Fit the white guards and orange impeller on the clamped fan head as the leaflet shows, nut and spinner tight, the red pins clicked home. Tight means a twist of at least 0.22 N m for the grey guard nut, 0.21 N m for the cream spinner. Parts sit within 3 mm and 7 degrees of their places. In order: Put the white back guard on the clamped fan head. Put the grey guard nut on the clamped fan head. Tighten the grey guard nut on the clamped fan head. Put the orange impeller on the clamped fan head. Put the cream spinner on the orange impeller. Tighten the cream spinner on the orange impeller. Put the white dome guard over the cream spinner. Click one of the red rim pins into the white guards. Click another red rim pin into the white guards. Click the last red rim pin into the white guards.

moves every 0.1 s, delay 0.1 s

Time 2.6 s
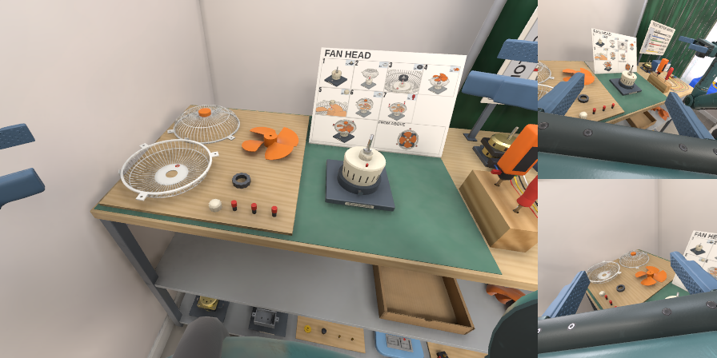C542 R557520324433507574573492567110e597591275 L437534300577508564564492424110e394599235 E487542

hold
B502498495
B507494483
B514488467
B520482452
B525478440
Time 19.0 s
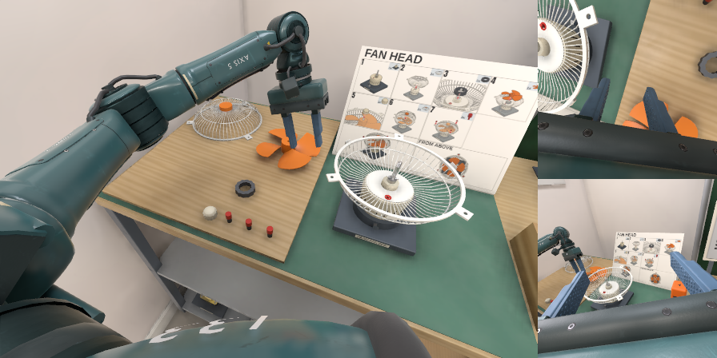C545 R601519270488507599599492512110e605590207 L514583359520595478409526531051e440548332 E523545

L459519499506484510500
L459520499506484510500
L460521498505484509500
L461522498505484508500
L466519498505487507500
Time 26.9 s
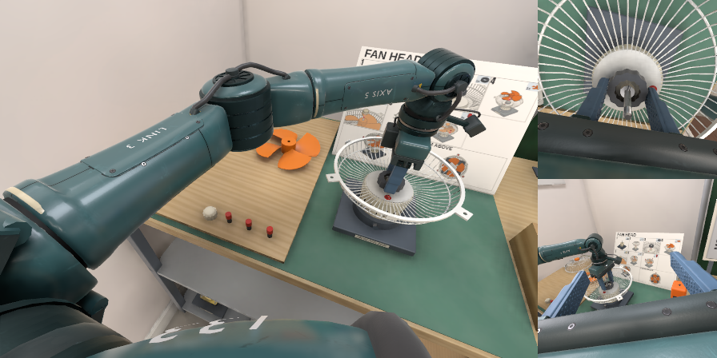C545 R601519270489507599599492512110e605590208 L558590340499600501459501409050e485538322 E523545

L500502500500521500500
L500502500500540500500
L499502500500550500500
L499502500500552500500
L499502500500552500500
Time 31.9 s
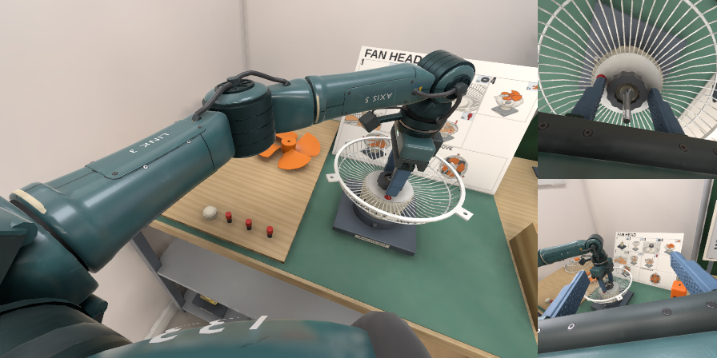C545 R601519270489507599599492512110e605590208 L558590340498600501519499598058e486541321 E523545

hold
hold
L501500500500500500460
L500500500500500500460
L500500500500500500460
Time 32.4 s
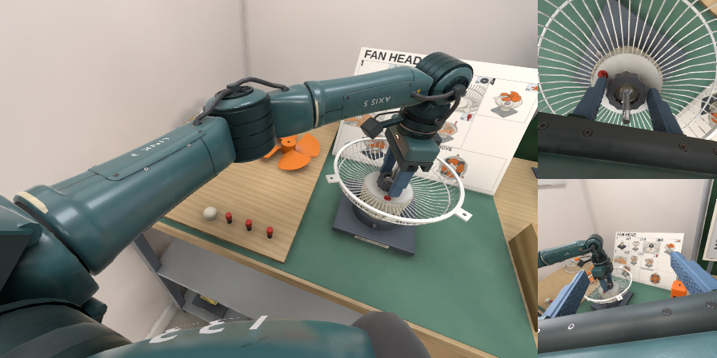C545 R601520270489507599599492512110e604591208 L558591340498600501509499600052e486543321 E523545

L500500501500500500490
L500500501500512500490
L500500501500534500490
L500500500500550500500
L500500500500555499500
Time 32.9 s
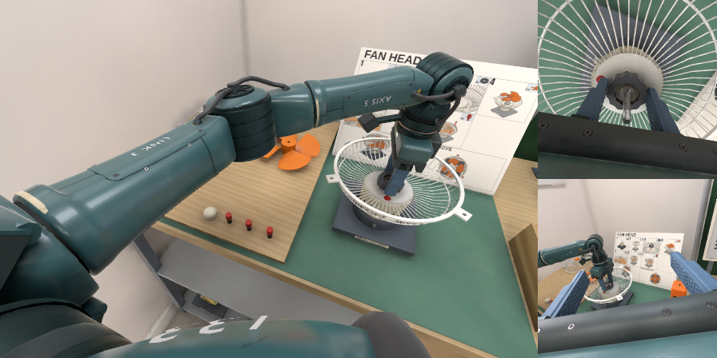C545 R601520270489507599599492512110e604591208 L558591340498600501540500591051e486542321 E523545

L500500500500556499500
L500500500500557500500
L499500500500556500500
L499499499500556500500
L499499499500556500500
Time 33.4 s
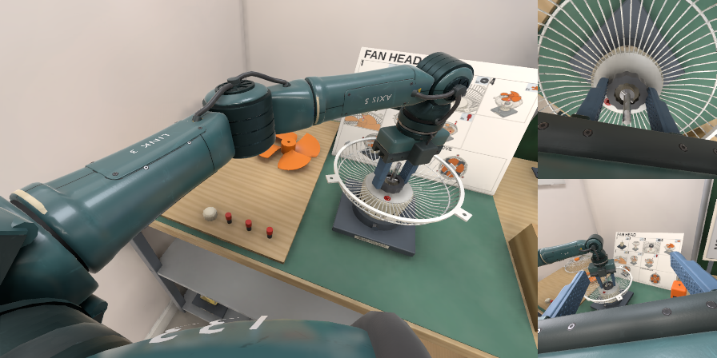C545 R601520270489507599599492512110e604591208 L558591340498600502599502513051e486541321 E523545

L499499499499556500500
L499499499499556500500
L498499499499556500500
L498499499499556500500
L498499499499555500500
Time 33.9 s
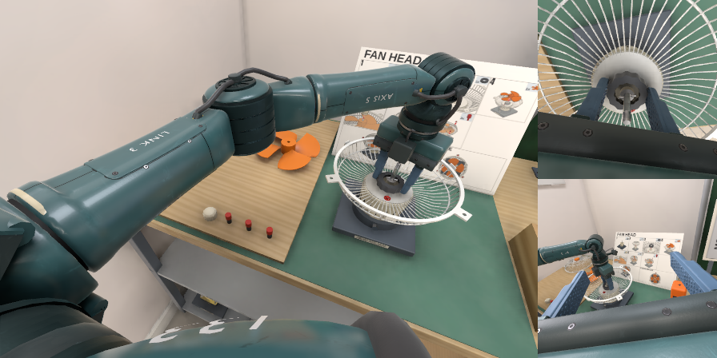C545 R601520270489507599599492512110e604591208 L558591340498600502561503421051e486540321 E523545

L497499500499555500500
L497499500499555500500
L497499500499556500500
L497499500499556500500
L497499501499556500500
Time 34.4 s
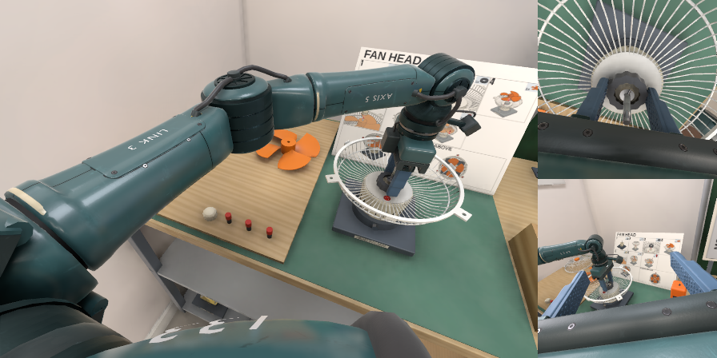C545 R601520270489507599599492512110e604591208 L558591339499600502465501406051e485539321 E523545

L497499501499556501500
L498499501500556501500
L498499502500555501500
L498499502500555501500
L498499502500555500500
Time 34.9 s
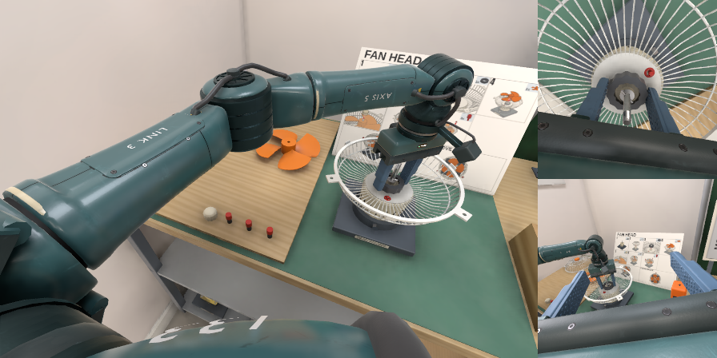C545 R601520270489507599599492512110e604591208 L558591339499600501402499482051e485538322 E523545

L498499502500556500500
L499499502500555500500
L499499502500556500500
L499499502500556500500
L500499502500543500500
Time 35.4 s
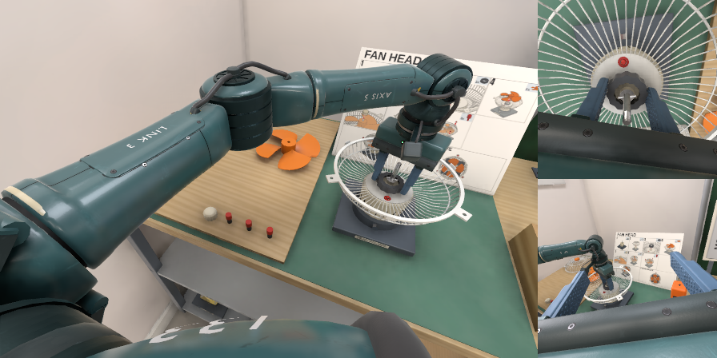C545 R601520270489507599599492512110e604591208 L558591339498600501434498575051e485538322 E523545

L500499501500521500500
hold
hold
hold
L500499501500500500510
L500499501500500500507
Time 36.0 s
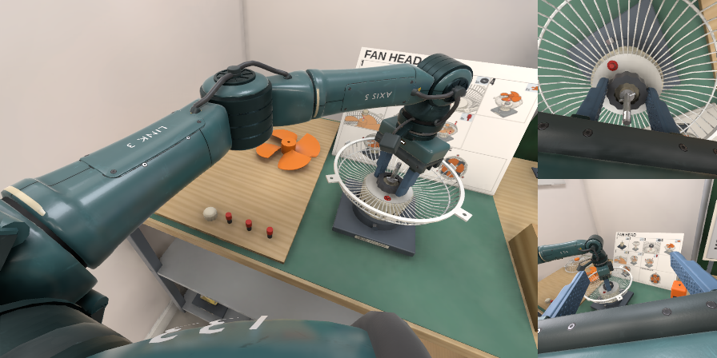C545 R601520270489507599599492512110e604591208 L558591339498600501459498591051e485537321 E523545

hold
hold
L500500499500487500500
L500500500500466500500
L500500500500451500500
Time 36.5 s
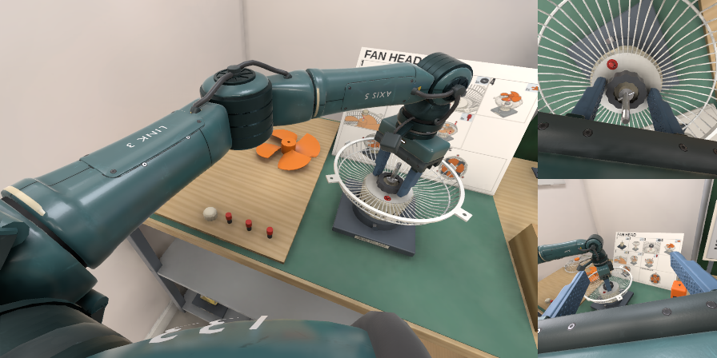C545 R601520270489507599599492512110e604591208 L558591340498600501452498588058e485537321 E523545

L500500500500445500500
L500500500500444500500e501503501
Re502500499 L500500500500444501500
L500500500500444501500e502502499
L500499500500444500500
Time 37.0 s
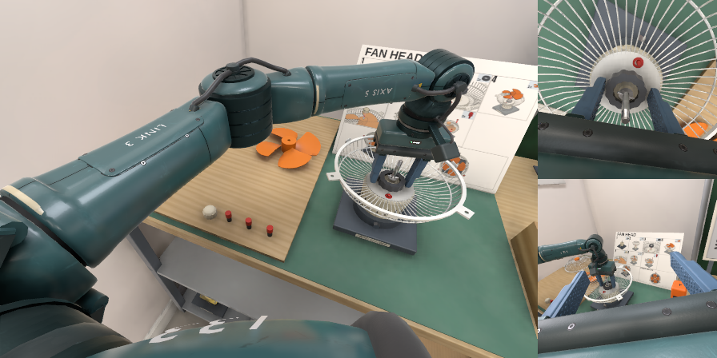C545 R601518270488507599599492512110e606589208 L558590340498600501401498510058e485537321 E523545

L500501500500445500500
L500500500500445500500
L500500500500444500500
L500500500500445500500
L500500500500444500500
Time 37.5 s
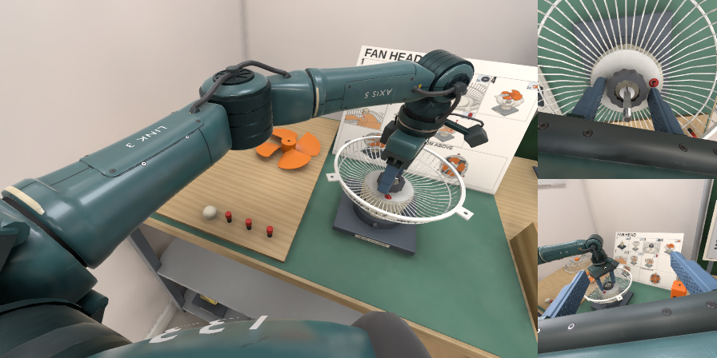C545 R601519270489507599599492512110e605590208 L558590340498600501440500420058e485538322 E523545

L500500500500444501500
L500500500500444501500e502503499
L501500500500445500500
L500501500501445500500
L499500500501444501500
